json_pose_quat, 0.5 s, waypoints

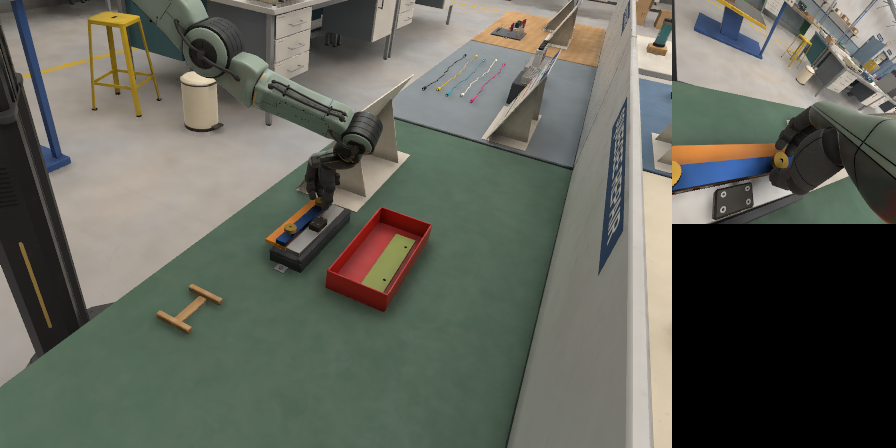R 554 -266 75, 0 0 -100, -2 100 0, 30, tips 19 32 149, 31 81 150, 8 81 150, -14 49 79. Base. Camera 118 -1179 712, 38 72 -57, 91 -41 10
{"arm": {"position": [0.554, -0.266, 0.075], "rotation": [0.000, -0.008, 1.000, 0.001], "gripper": 0.030, "thumb": [0.019, 0.032, 0.149], "index": [0.031, 0.081, 0.150], "middle": [0.008, 0.081, 0.150], "ring": [-0.014, 0.049, 0.079]}, "base": [0.000, 0.000, 0.000]}

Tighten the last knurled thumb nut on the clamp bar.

{"arm": {"position": [0.555, -0.266, 0.074], "rotation": [-0.001, -0.007, 1.000, 0.001], "gripper": 0.017, "thumb": [0.019, 0.039, 0.149], "index": [0.031, 0.074, 0.150], "middle": [0.008, 0.074, 0.150]}, "base": [0.001, 0.000, 0.000]}
